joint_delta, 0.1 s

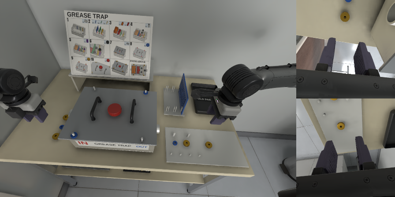R joints 81 34 -87 130 83 -93 17, 365 -92 207, 0 0 -100, 98 -20 0, 36. L joints 66 77 -71 89 85 -85 -1, 473 560 173, 0 0 -100, -20 -98 0, 36. Torso joints 377. Base. Camera 129 223 615, 65 -15 -75, -17 -98 6

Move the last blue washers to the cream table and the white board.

R507419504388504498469500 L514523516572511466549500 B500500500
